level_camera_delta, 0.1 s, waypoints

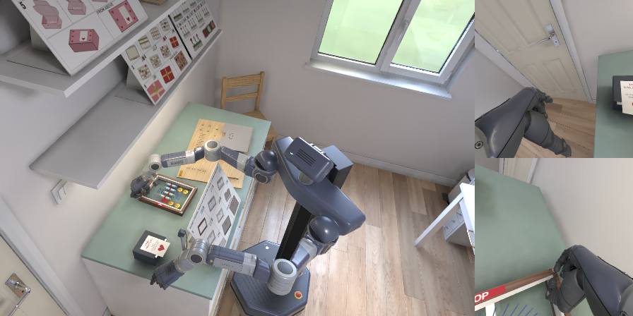R -388 1395 1055, 8 100 3, -90 9 -42, 5, tips 17 33 106, 18 61 106, 7 43 74, -10 41 64, -22 40 58. L -165 1219 535, -7 99 12, 91 2 42, 64, tips 15 7 125, 15 -101 125, 6 -44 74, -9 -40 66, -21 -40 60. Base. Camera 1422, 7 70 71, 100 -9 0

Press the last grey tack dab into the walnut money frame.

R506518502500500499501t500499500i499500503m500500501r500500501l500499501 L500500500501500499499t501500500i500501500m500500500l500500500 B500500500
